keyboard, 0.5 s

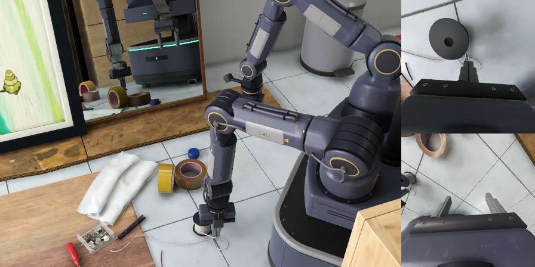R 177 1215 1461, 0 100 0, 42 0 91, 82. L 62 1423 1130, 0 100 0, 99 0 10, 1. Camera 1465, 1 66 75, 100 -1 0

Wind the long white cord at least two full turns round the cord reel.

L> d64 w87 x1
